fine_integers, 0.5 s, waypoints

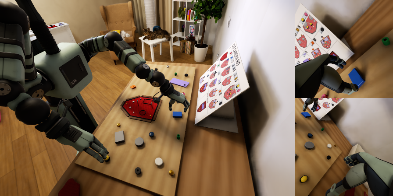R 455 -330 185, 0 0 -100, 100 0 0, 81, tips 13 -10 103, 18 89 104, 3 90 105, -11 90 102. L 676 24 64, 0 0 -100, -98 -17 0, 58, tips 13 -4 105, 20 -75 106, 5 -75 105, -8 -34 56. Base. Camera 743 -467 590, -32 68 -66, 94 33 -11
45475,-33023,18484,-22203,-22186,5,8060,1252,-1034,10329,1776,8898,10428,330,8962,10528,-1056,8989,10218,67560,2357,6407,24060,-20168,-71,5833,1273,-391,10481,1971,-7502,10556,520,-7467,10500,-837,-3366,5572,0,0,0

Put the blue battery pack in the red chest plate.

45479,-33020,18478,-22215,-22197,-4,8060,1251,-1032,10330,1776,8896,10428,329,8961,10529,-1056,8987,10219,67447,2694,3318,24229,-19947,24,5887,1280,-473,10481,1969,-7413,10556,518,-7278,10501,-838,-3402,5557,3,0,0
